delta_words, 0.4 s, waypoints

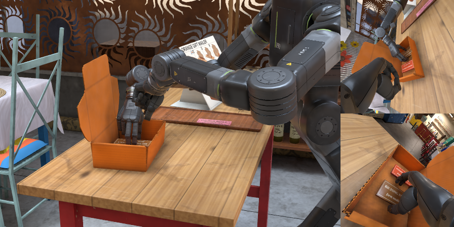R -116 543 1474, 0 100 -1, -19 -1 -98, 69, tips 15 4 124, 24 88 126, 7 88 126, -10 41 63, -21 39 57. L -71 400 1258, -35 94 3, 16 9 -98, 0, tips 16 -41 106, 20 -50 107, 6 -45 63, -10 -43 56, -22 -42 51. Base. Camera 574, 0 29 96, 100 0 0

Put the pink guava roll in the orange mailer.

R right 6 up 75 away 6 close 1t500501500i500500500m500500500r500500502l500500502 L right 0t504483489i503515488m500500500r500500500l500500500 B500500500
